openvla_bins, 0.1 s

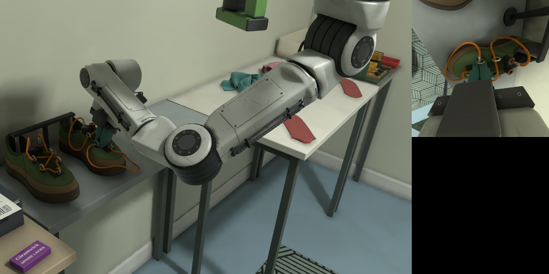R -283 9 1152, -37 71 60, -73 -62 29, 7. Camera 664, 10 -88 -47

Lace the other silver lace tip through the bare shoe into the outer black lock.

129 127 129 128 128 128 0
